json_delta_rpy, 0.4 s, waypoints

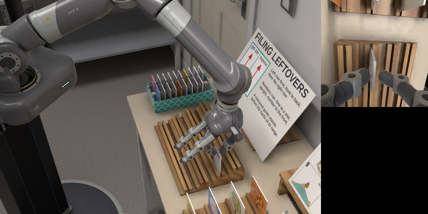R 638 237 923, -7 -8 -99, -65 -75 11, 12, tips 0 -19 176, 30 125 157, 0 17 178, -30 124 157. Base. Camera 1039 -619 1946, -43 61 -67, 84 54 -5

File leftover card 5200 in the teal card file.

{"arm": {"position": {"x": -0.4, "y": 1.2, "z": -1.3}, "rotation": {"roll": 0.0, "pitch": -0.2, "yaw": -0.2}, "grip": 0.04, "thumb": {"thumb_x": 0.0, "thumb_y": 4.0, "thumb_z": 0.0}, "index": {"index_x": 0.0, "index_y": 0.1, "index_z": -0.1}, "middle": {"middle_x": 0.0, "middle_y": -3.5, "middle_z": 0.0}}, "base": {"forward": 0.2, "left": 0.0, "turn_left": 0.0}}
